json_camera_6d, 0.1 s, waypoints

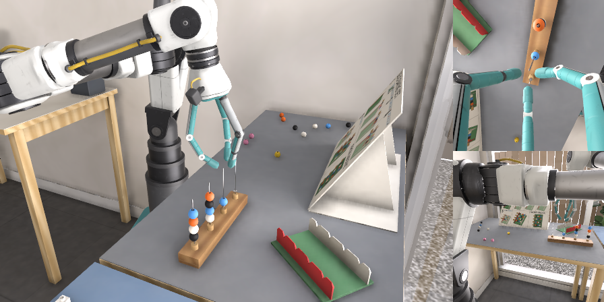R -5 20 747, 17 88 44, -69 -21 69, 24, tips 0 -19 199, 16 9 199, -16 8 199. Base. Camera 1283, 0 -91 -43
{"arm": {"position": [-0.005, 0.020, 0.747], "rotation": [-0.700, 0.423, -0.575, -0.693, -0.207, 0.691], "gripper": 0.024, "thumb": [0.000, -0.019, 0.199], "index": [0.016, 0.009, 0.199], "middle": [-0.016, 0.008, 0.199]}, "base": [0.000, 0.000, 0.000]}

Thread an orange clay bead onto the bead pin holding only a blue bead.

{"arm": {"position": [0.022, -0.031, 0.810], "rotation": [-0.695, 0.423, -0.582, -0.698, -0.202, 0.687], "gripper": 0.027, "thumb": [0.000, -0.019, 0.199], "index": [0.017, 0.010, 0.199], "middle": [-0.017, 0.010, 0.199]}, "base": [0.000, 0.000, 0.000]}
